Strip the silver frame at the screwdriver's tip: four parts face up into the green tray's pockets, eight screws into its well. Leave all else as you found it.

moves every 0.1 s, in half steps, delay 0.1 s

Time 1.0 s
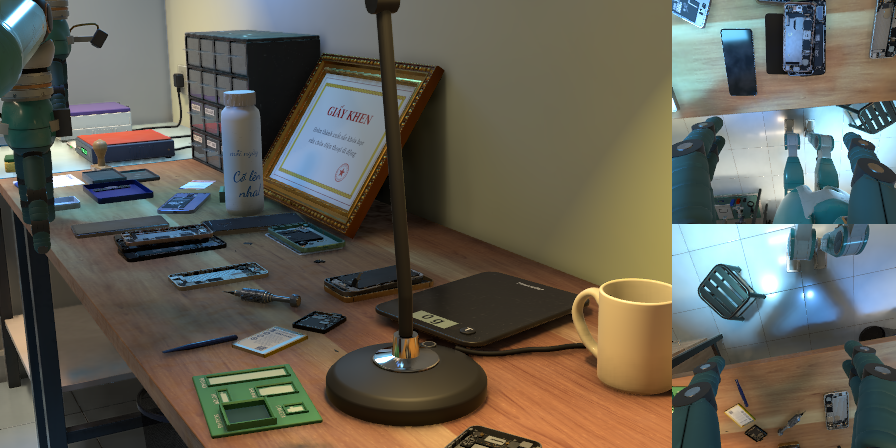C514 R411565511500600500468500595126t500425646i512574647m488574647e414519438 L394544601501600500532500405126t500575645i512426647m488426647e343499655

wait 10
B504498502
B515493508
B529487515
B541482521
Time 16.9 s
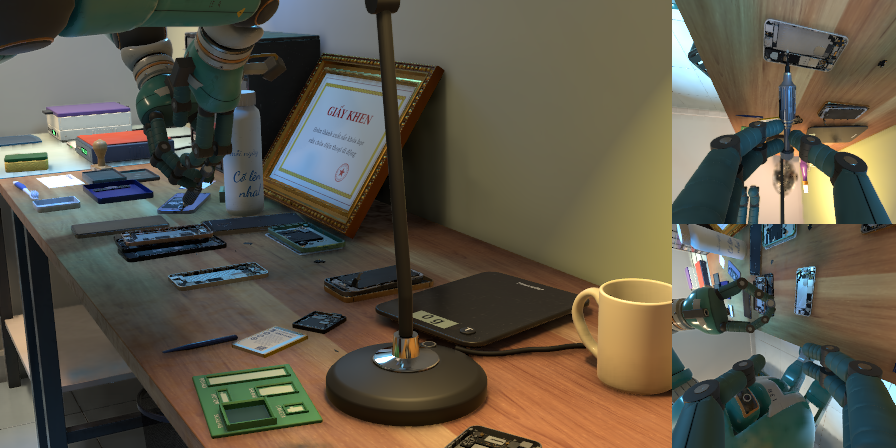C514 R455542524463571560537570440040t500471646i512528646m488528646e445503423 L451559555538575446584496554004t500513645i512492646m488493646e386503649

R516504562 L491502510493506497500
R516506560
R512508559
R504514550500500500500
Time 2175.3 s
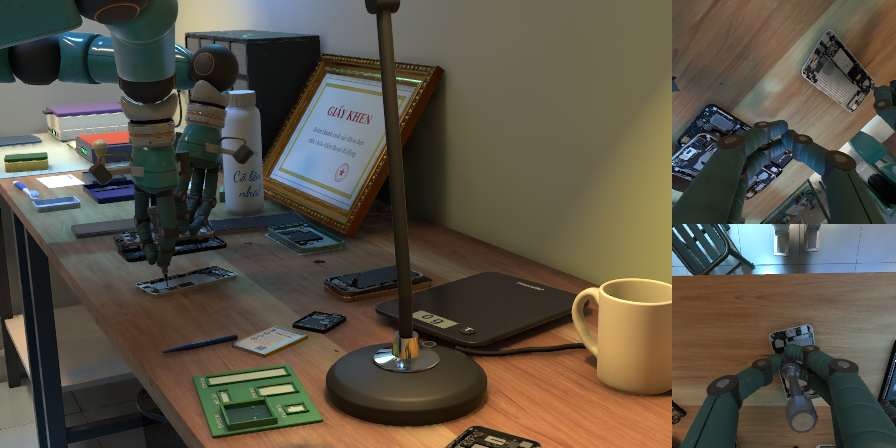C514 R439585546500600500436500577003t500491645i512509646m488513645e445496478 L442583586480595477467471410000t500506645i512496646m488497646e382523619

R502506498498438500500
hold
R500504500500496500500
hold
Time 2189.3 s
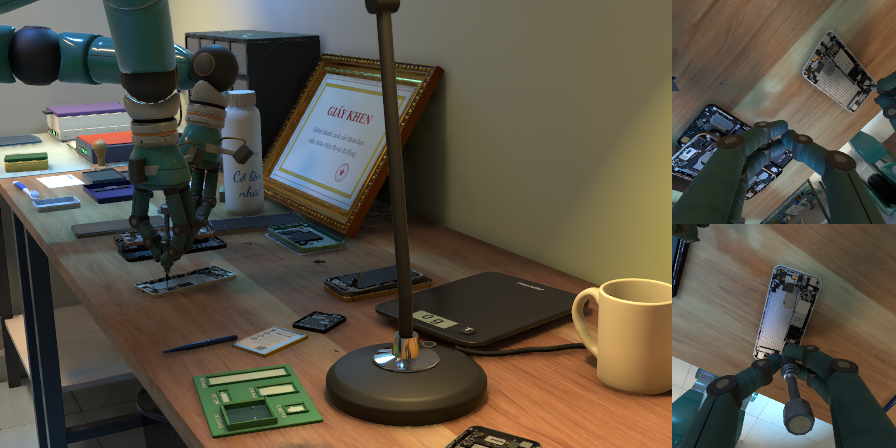C514 R439585548500600500590500456003t500490645i512509646m488513645e441485485 L442583586480595477467471410000t500506645i512496646m488497646e382523619

R495504497498390500500e507516493
R497504496500390500500
R497504496500392500500e506512489
R499504496498392500500
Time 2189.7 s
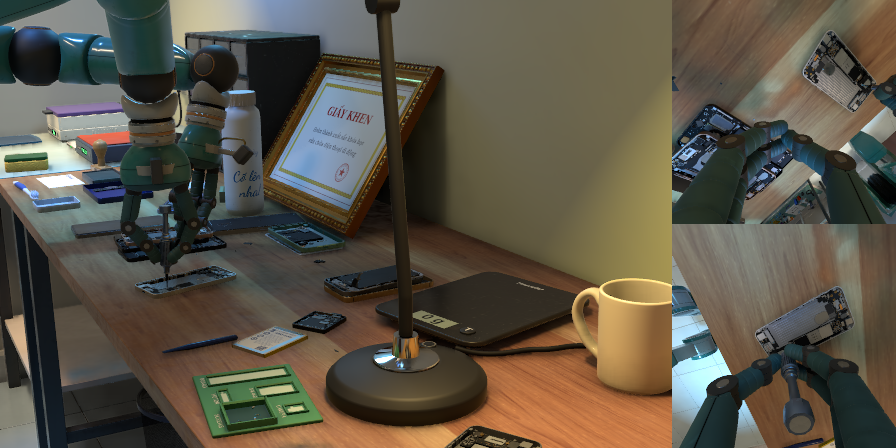C514 R438585547500600500591500542003t500490645i512509646m488513645e442489483 L442583586480595477467471410000t500506645i512496646m488497646e382523619

R499504496498390500500
R499504496498392500500e507518491
R501504496498392500500
R501504496498392500500e505512491
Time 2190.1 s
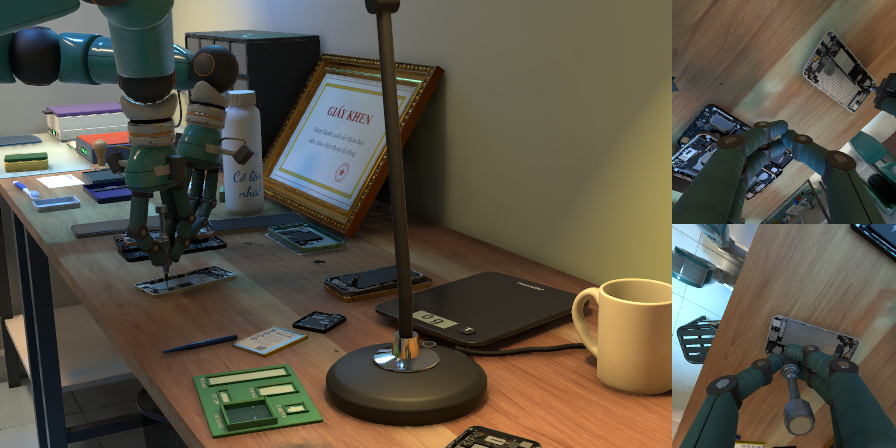C514 R438585547500600500542500591003t500490645i512509646m488513645e443491481 L442583586480595477467471410000t500506645i512496646m488497646e382523619

R501504496500398500500
R501504496500436500500
R500504498500476500500
hold
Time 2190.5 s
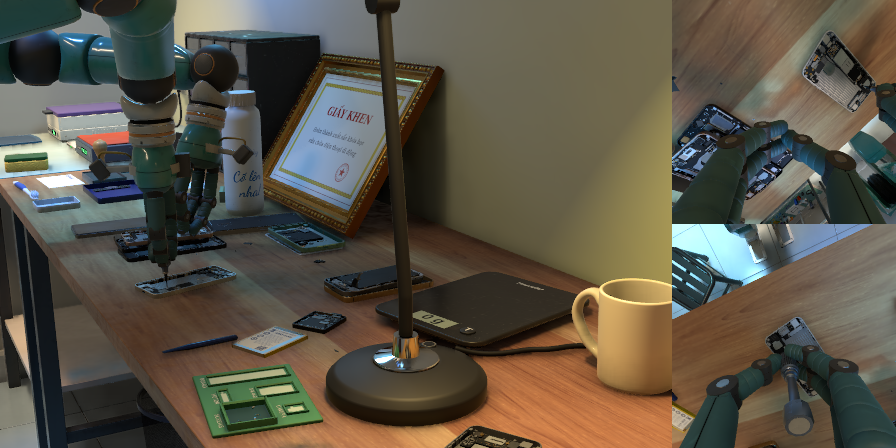C514 R438585546500600500486500599003t500490645i512509646m488513645e444494479 L442583586480595477467471410000t500506645i512496646m488497646e382523619

hold
hold
hold
hold
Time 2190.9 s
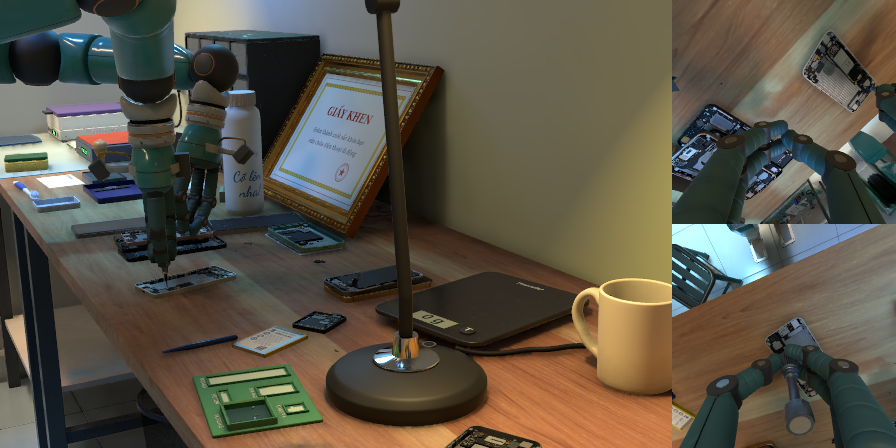C514 R438585546500600500485500599003t500490645i512509646m488513645e444494479 L442583586480595477467471410000t500506645i512496646m488497646e382523619

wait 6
R500500498
R500496498e498492500
R500496500e498492500
Rt500516492i500495498m500482491e499498504
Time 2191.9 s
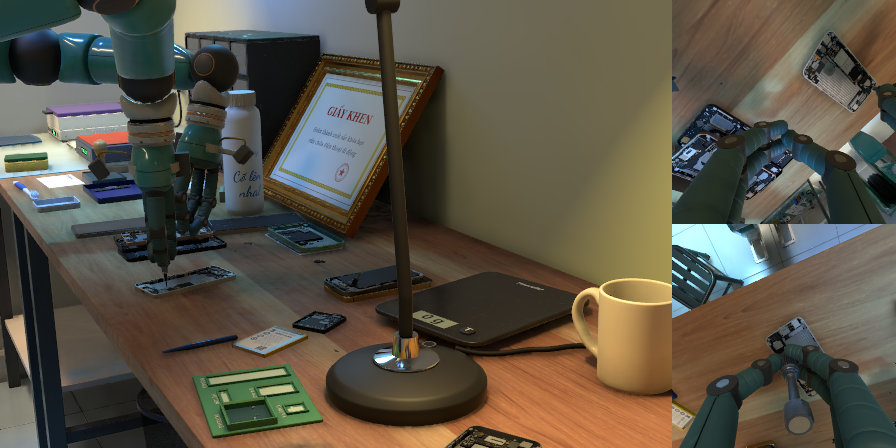C514 R438584546500600500485500599003t500490645i512509646m488513645e444493479 L443583586480595477467471410000t500506645i512496646m488497646e382523619

Rt500514493i500496498m500482492
R502498498
R502498498500500500500m500482492
R500502500
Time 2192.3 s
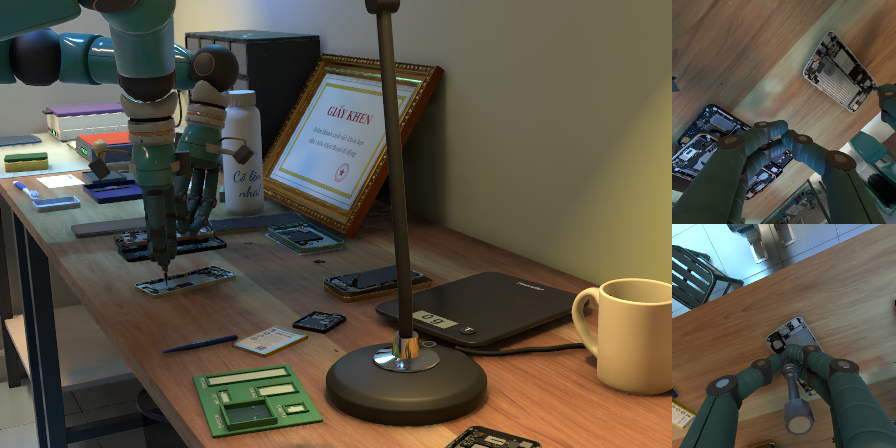C514 R438584546500600500485500599004t500490645i512509646m488513646e444493479 L443583586480595477467471410000t500506645i512496646m488497646e382523619

R498506500
R500506500
hold
R500506500t500517492i500494498m500481491
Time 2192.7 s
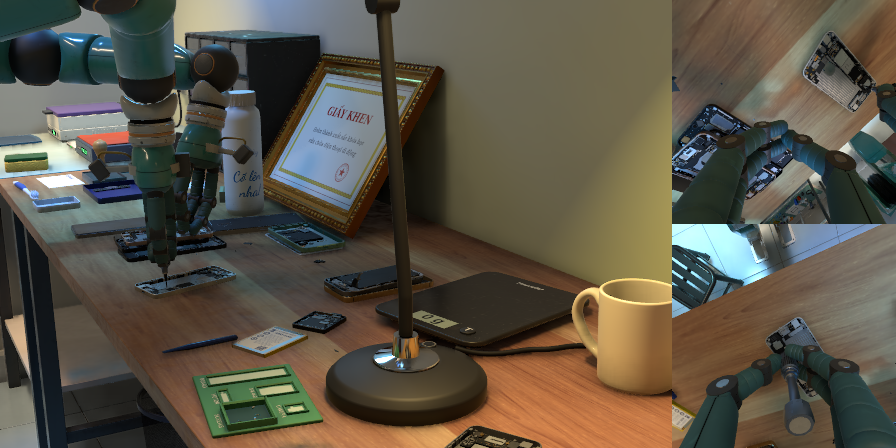C514 R438585546500600500485500599004t500490645i512509646m488513646e444493479 L442583586480595477467471410000t500506645i512496646m488497646e382523619

Rt500519490i500492497m500479490
Rt500521489i500490496m500477489
hold
hold
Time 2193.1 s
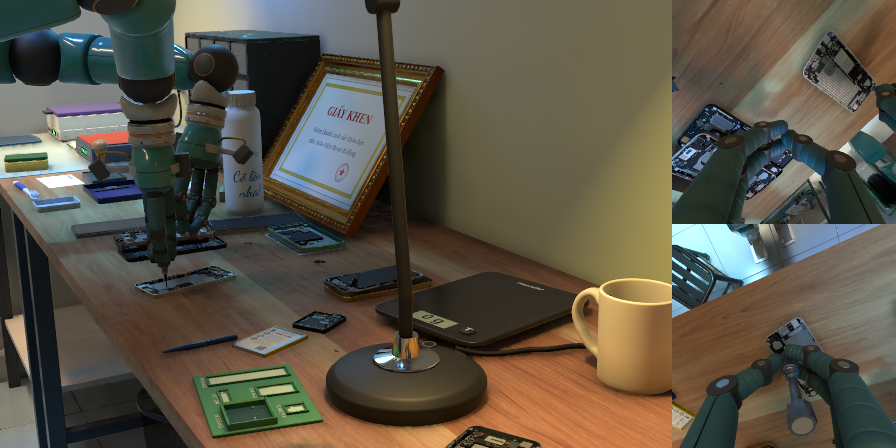C514 R438585546500600500485500599003t500491645i512509646m488513645e444493479 L442583586480595477467471410000t500506645i512496646m488497646e382523619

hold
hold
hold
hold
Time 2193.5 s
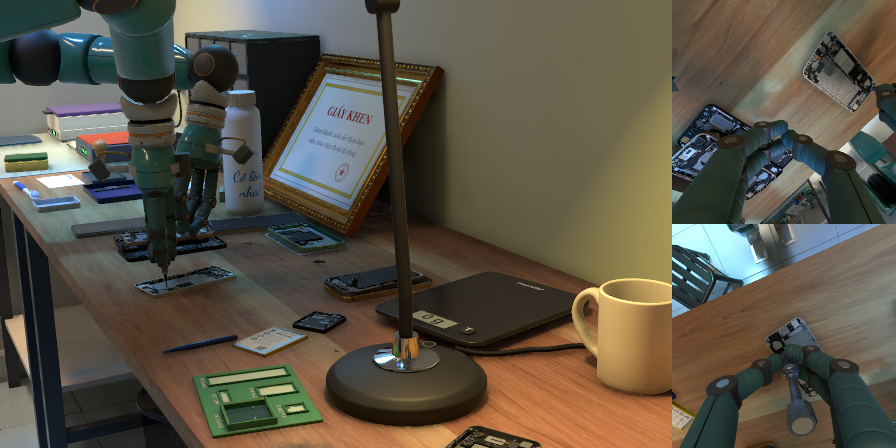C514 R438585546500600500485500599003t500491645i512509646m488513645e444493479 L442583586480595477467471410000t500506645i512496646m488497646e382523619

hold
hold
hold
hold
